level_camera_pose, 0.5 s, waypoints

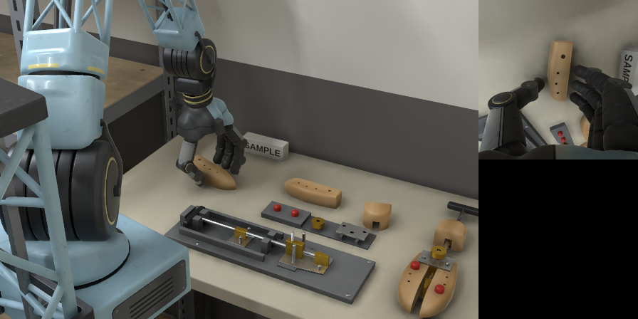R -64 760 1296, 13 98 12, 75 -18 64, 52, tips 0 -39 176, 30 36 178, 0 36 178, -30 36 178. Camera 795, 0 49 87, 100 1 0
R484690574513598512575482564052t500500500i500500500m500500500r500500500

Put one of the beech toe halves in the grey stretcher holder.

R484690574513598512575482564036t500508500i500491500m500491500r500491500
